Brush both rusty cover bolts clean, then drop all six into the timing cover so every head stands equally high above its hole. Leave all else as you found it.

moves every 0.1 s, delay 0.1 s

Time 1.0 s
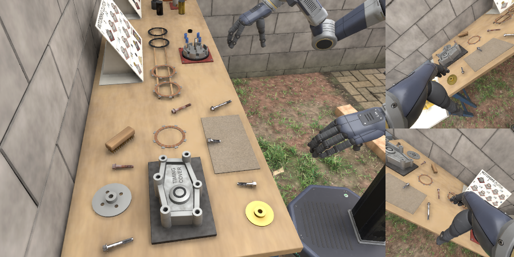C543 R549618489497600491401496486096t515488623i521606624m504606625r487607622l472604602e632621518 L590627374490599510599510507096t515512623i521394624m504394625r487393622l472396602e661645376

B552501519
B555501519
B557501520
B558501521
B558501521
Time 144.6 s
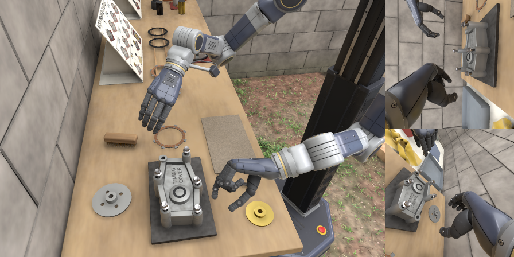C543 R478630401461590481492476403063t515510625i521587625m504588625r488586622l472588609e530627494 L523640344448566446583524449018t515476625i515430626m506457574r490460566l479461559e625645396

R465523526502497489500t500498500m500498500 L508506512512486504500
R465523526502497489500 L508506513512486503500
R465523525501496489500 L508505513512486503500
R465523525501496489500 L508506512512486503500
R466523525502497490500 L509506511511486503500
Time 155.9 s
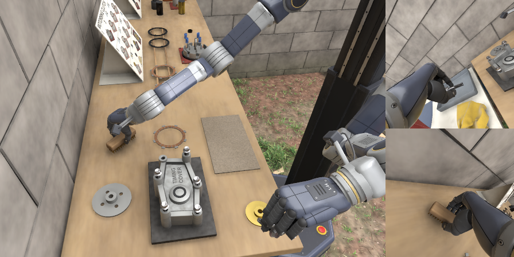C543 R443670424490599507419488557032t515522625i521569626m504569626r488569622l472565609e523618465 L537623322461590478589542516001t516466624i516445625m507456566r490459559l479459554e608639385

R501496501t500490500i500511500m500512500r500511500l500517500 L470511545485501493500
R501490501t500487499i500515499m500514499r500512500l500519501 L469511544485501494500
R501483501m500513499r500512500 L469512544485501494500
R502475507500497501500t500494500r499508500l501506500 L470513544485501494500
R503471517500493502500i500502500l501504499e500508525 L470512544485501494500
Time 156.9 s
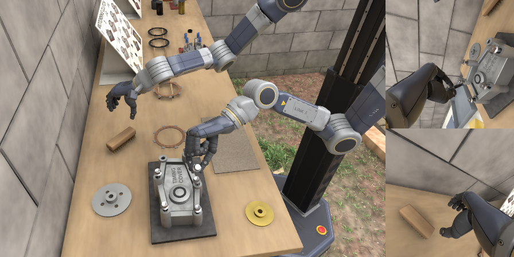C543 R443656443482598502408482534063t515508625i521585625m504586625r487586622l473588609e529628487 L504636367480573434598521494001t516466624i516445625m507456566r490459559l479459554e609640399

R502494542499483504500 L471512542486501493500t501494498i501506498e474486517
R502495542499484504500 L471513543486501494500t501495499i501505499
R502495541500485504500 L471514543486501494500t501493498i501507498r500499499
R502495532500488504500 L474515538486501495500i501508497m500499499l500500499
R501497520500492502500 L478516532488501496500t501491498i501509497m500499498r500499498l500499498
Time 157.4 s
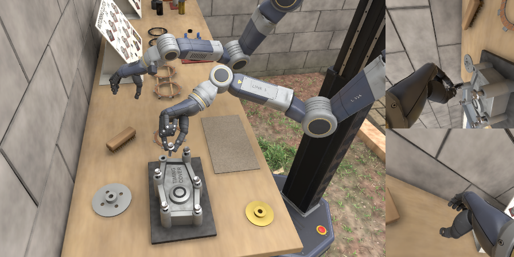C543 R443653467475597494403475504063t515508625i521585625m504586625r487586622l473588609e548636504 L485644391488552415599505489000t516466624i516445625m507456566r490458559l479459554e591629409

R501498508500496501500 L488518518494501497500t501490497i502510496r500499498
L497517505498501498500t501489497i502510496m500500498r500499498
R502499499 L502511499t501491497i502509497l500500499
Lt501494498i501505498
Lt501496499i500504499m500500501r500501501l500500501
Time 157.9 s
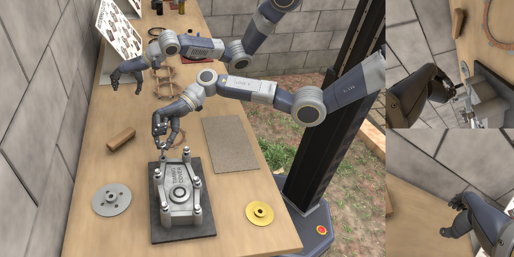C543 R443653469474596493403474500063t515508625i521585625m504586625r487586622l473588609e549637505 L482650396489546412599501488000t516466624i517445625m507455563r490457557l478459551e587625412

Lm500500502l501501502
Lm500500503r500501502
Lt500495499
L503499498
hold
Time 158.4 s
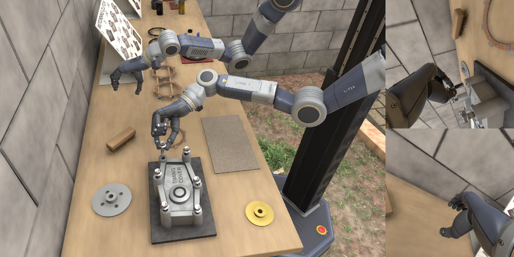C543 R443653470474596493403474501063t515508625i521585625m504586625r487586622l473588609e549637505 L482650396489547412599501488001t517466625i516445625m507455566r490458559l479460553e587625411

hold
hold
L500500500499500498500
L499501500498500497500
L500503500499500497500
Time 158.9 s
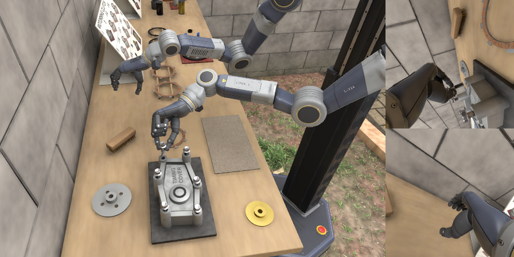C543 R443653470474596493403474501063t515508625i521585625m504586625r487586622l473588609e549637505 L482650396490546412599499488001t517466625i516445625m507455566r490458559l479460553e587625411

L501503500
L501504500500500499500
L501504500
L501506500
L502509500
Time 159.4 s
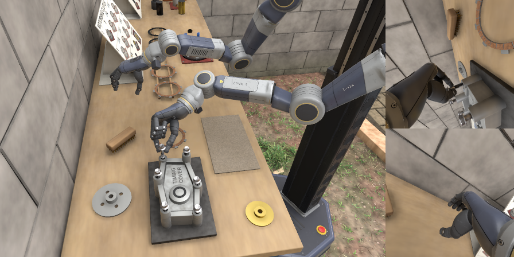C543 R443653470474596493403474501063t515508625i521585625m504586625r487586622l473588609e549637505 L481654396491546411599496488001t517466625i516445625m507455566r490458559l479460553e585623412

L502512499
L502512499
hold
L501501500
hold
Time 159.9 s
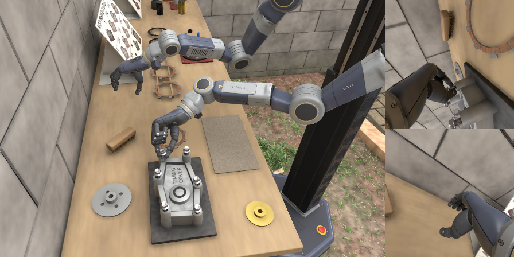C543 R443653470474596493403474501063t515508625i521585625m504586625r487586622l473588609e549637505 L481658396491546411599496488001t516466625i516445626m507455566r490458559l479460553e585623412

L502499500
hold
Lt500497499
Lt500499500i500501500
L501500500t500501500i500499500
Lt500502500i500498500
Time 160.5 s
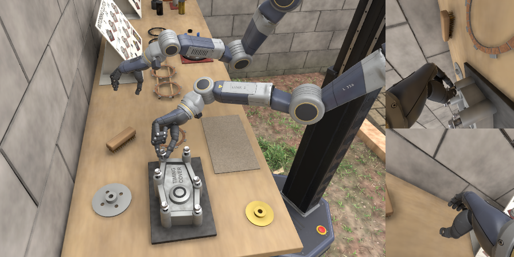C543 R443653470474596493403474501063t515508625i521585625m504586625r487586622l473588609e549637505 L481658396491546411599496488002t516467625i516445626m507455566r490458559l479460553e585623412

Lt500503500i500497500
L502492503t500504500i499495500
L503482505t499510500i499488500m500500502r500501503l500500502
L507469502503499502500m500499503r500501505l500500503
L511458496506499503500t499505500m500501506
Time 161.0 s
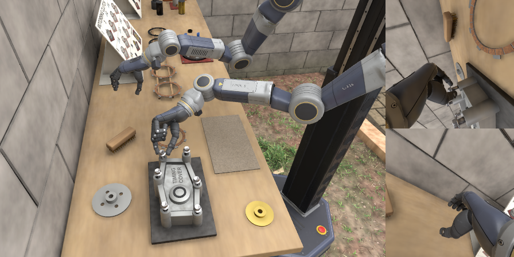C543 R443653470474596493403474501063t515508625i521585625m504586625r487586622l473588609e549637505 L481655397491546412599496488010t516472625i516439626m507455567r490458559l479460554e585623412

L515454486510499505500t499500500r500501504l500500503
L519454476513499506500i500499500m499501504r500500502
L524460467514499507500r500500502
L527468461515498507500l500500501
L530479458515498507500m500500501e518513490
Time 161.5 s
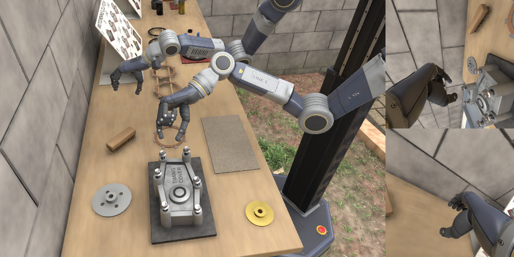C543 R443653470474596493403474501063t515508625i521585625m504586625r487586622l473588609e549637505 L490633388487561422599508490018t515476625i515431626m506456573r490459565l478460558e593630408

L532487456514498507500l500501501e520514490
R502499500 L533492454513498507500
L533493454513499506500
L533493454513499506500l501500501
L533494454514498507500
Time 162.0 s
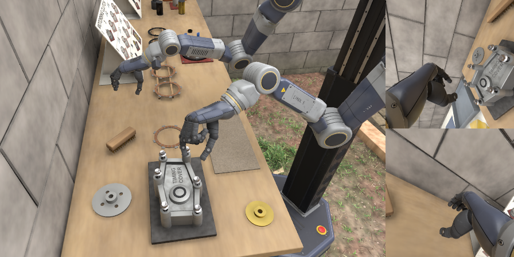C543 R443653470474596493403474501063t515508625i521585625m504586625r487586622l473588609e549637505 L507626365479578441597523496017t515476625i515431626m506456574r490459566l478461559e604638402

L533494454514498507500
L534494454514499506500
L534494454514499506500
L533494455514499507500
L533494455514499507500e491495484
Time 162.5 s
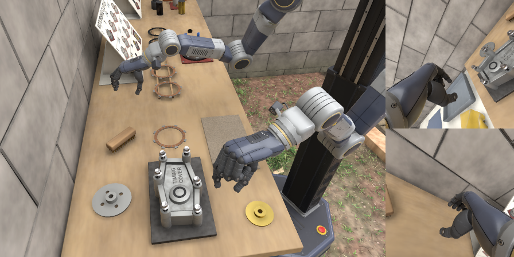C543 R443653470474596493403474501063t515508625i521585625m504586625r487586622l473588609e549637505 L525623341470588462593535507017t515476625i515431626m506456574r490459566l479460560e608640394

L533495454513499506500e487492481
L532495455513499506500
L530495458513499506500
L523496469510499505500
L515498480506499503500
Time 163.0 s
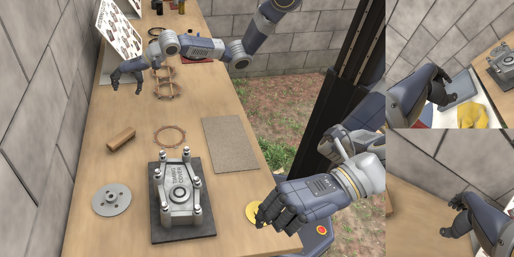C543 R443653469474596493403474501063t515508625i521585625m504586625r487586622l473588609e549637505 L542621317459590484588544518017t515476625i515431626m506456574r490459566l479460560e603635382

L508499491
hold
L501499501500500500500
hold
hold
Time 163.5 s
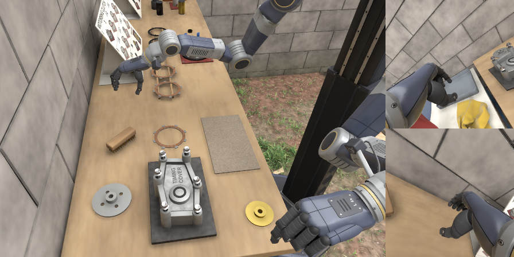C543 R443653469474596493403474501063t515508625i521585625m504586625r487586622l473588609e549637505 L546620312456589489587545521017t515476625i515431626m506456574r490459566l479460560e602634378

hold
hold
hold
hold
hold
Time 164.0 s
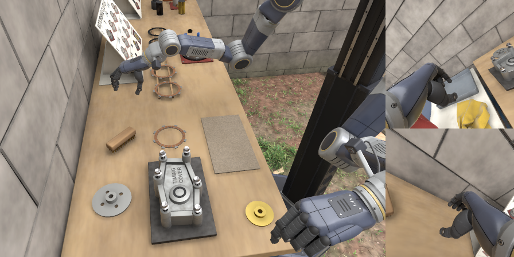C543 R443653469474596493403474501063t515508625i521585625m504586625r487586622l473588609e549637505 L546620312456589489587545521017t515476625i515431626m506456574r490459566l479460560e602634378

hold
hold
hold
hold
hold
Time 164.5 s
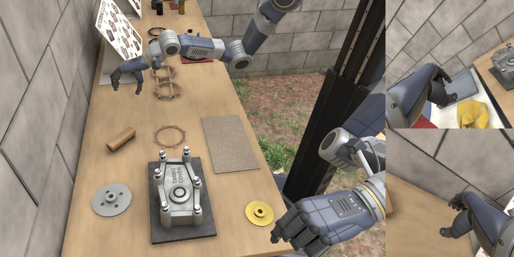C543 R443653469474596493403474501063t515508625i521585625m504586625r487586622l473588609e549637505 L546620312456589489587545521017t515476625i515431626m506456574r490459566l479460560e602634378

done
